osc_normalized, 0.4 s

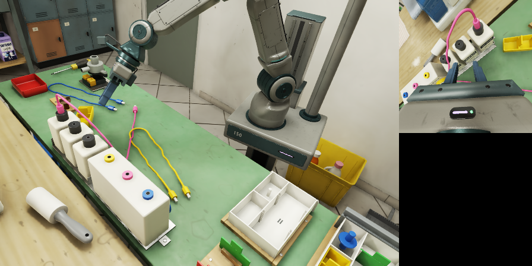R 533 -389 1048, 59 -23 -77, -67 -68 -31, 35. Camera 1013 182 1502, -70 -35 -62, -51 86 9

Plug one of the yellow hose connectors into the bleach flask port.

[-0.012, 0.339, -0.089, 0.331, 0.118, -0.299, 0.36]
